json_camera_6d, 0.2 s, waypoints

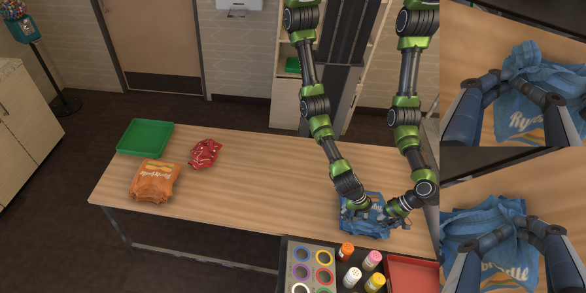R 544 300 1220, 5 68 73, -92 -25 30, 0, tips 0 -7 141, 12 8 144, -12 10 144. L 677 316 1193, 7 69 72, -100 2 8, 0, tips 0 5 141, 12 -7 144, -12 -7 145. Base. Camera 1190, -6 -68 -73
{"right": {"position": [0.544, 0.300, 1.220], "rotation": [-0.385, 0.691, -0.611, -0.921, -0.250, 0.297], "gripper": 0.000, "thumb": [0.000, -0.007, 0.141], "index": [0.012, 0.008, 0.144], "middle": [-0.012, 0.010, 0.144]}, "left": {"position": [0.677, 0.316, 1.193], "rotation": [-0.043, 0.728, -0.684, -0.997, 0.017, 0.081], "gripper": 0.000, "thumb": [0.000, 0.005, 0.141], "index": [0.012, -0.007, 0.144], "middle": [-0.012, -0.007, 0.145]}, "base": [0.000, 0.000, 0.000]}

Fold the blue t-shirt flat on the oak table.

{"right": {"position": [0.544, 0.293, 1.214], "rotation": [-0.381, 0.691, -0.615, -0.923, -0.243, 0.300], "gripper": 0.000, "thumb": [0.000, 0.013, 0.129], "index": [0.012, -0.009, 0.135], "middle": [-0.012, -0.007, 0.136]}, "left": {"position": [0.676, 0.309, 1.187], "rotation": [-0.038, 0.732, -0.681, -0.997, 0.021, 0.079], "gripper": 0.000, "thumb": [0.000, -0.015, 0.129], "index": [0.012, 0.011, 0.135], "middle": [-0.012, 0.012, 0.134]}, "base": [0.000, 0.000, 0.000]}
